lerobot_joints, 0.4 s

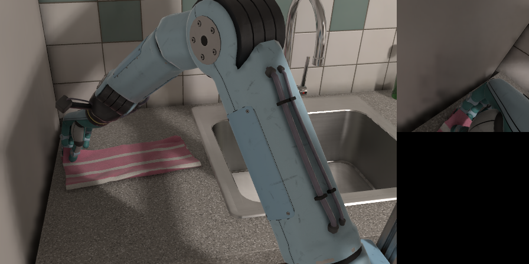R joints 64 30 3 97 51 16 -41, 641 -647 193, 29 5 -96, 47 -88 9, 7, tips 15 36 125, 21 58 126, 4 58 125, -13 59 122, -29 62 110. Torso joints 491. Camera 502 238 724, -16 -86 -49, -98 18 0
{"j1.pos": 63.9, "j2.pos": 29.8, "j3.pos": 2.5, "j4.pos": 96.9, "j5.pos": 51.4, "j6.pos": 15.6, "j7.pos": -41.3, "grip.pos": 7, "thumb_x.pos": 15.4, "thumb_y.pos": 36.4, "thumb_z.pos": 125.2, "index_x.pos": 21.5, "index_y.pos": 58.1, "index_z.pos": 126.0, "middle_x.pos": 4.1, "middle_y.pos": 58.3, "middle_z.pos": 125.4, "ring_x.pos": -13.2, "ring_y.pos": 59.1, "ring_z.pos": 122.4, "little_x.pos": -29.2, "little_y.pos": 62.2, "little_z.pos": 110.4, "t1.pos": 491.4}

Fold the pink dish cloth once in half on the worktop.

{"j1.pos": 64.0, "j2.pos": 29.8, "j3.pos": 2.6, "j4.pos": 96.9, "j5.pos": 51.4, "j6.pos": 15.6, "j7.pos": -41.3, "grip.pos": 32, "thumb_x.pos": 15.3, "thumb_y.pos": 23.2, "thumb_z.pos": 124.2, "index_x.pos": 20.6, "index_y.pos": 70.1, "index_z.pos": 125.6, "middle_x.pos": 4.1, "middle_y.pos": 69.7, "middle_z.pos": 125.4, "ring_x.pos": -12.9, "ring_y.pos": 69.6, "ring_z.pos": 121.5, "little_x.pos": -27.8, "little_y.pos": 72.1, "little_z.pos": 109.2, "t1.pos": 491.4}
